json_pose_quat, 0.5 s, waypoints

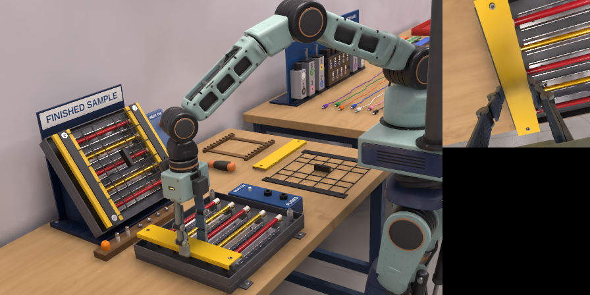R 319 560 79, -1 0 -100, 2 -100 0, 51. Base. Camera -433 1346 714, 59 -72 -36, -79 -61 -8
{"arm": {"position": [0.319, 0.560, 0.079], "rotation": [0.002, -1.000, -0.008, 0.005], "gripper": 0.051}, "base": [0.000, 0.000, 0.000]}

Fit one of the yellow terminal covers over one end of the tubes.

{"arm": {"position": [0.319, 0.559, 0.075], "rotation": [0.002, -1.000, -0.009, 0.002], "gripper": 0.046}}
